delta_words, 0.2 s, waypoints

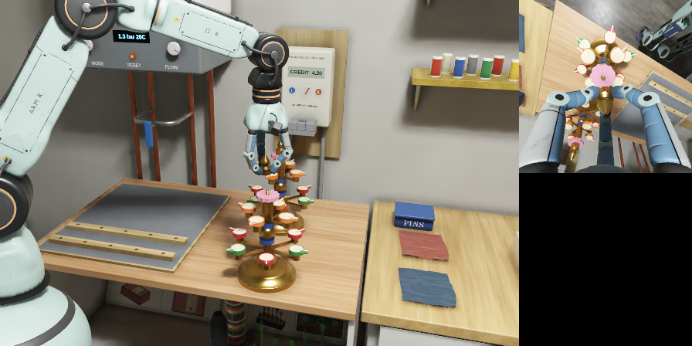R 14 397 1016, -1 100 0, -96 -1 30, 20, tips 0 -19 145, 15 9 146, -16 9 146. Base. Camera 676, 0 38 93, 100 0 0

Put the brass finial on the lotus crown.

R right 6 up 4 near 7 ccw 1 close 15t500511495i484491491m517491491 B500500500
